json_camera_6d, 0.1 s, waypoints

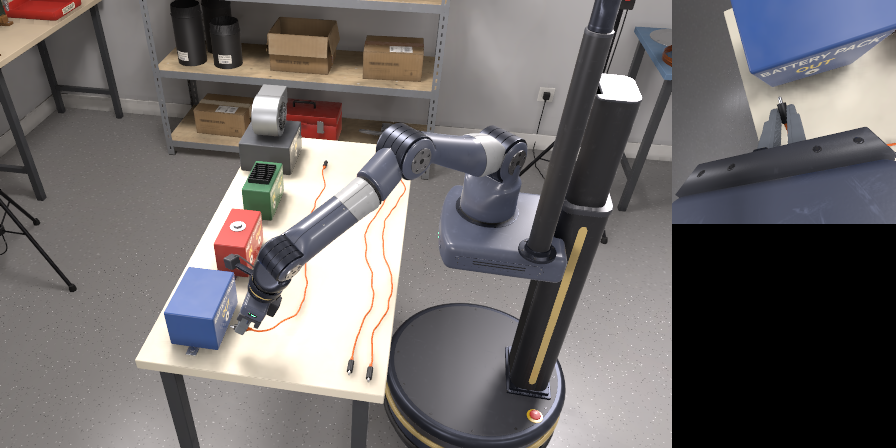R -199 215 1268, -43 67 61, 16 -60 78, 11. Camera 1824, 1 -79 -62
{"arm": {"position": [-0.199, 0.215, 1.268], "rotation": [-0.891, -0.428, -0.152, 0.157, -0.604, 0.782], "gripper": 0.011}}

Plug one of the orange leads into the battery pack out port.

{"arm": {"position": [-0.199, 0.202, 1.310], "rotation": [-0.889, -0.429, -0.159, 0.152, -0.605, 0.782], "gripper": 0.000}}
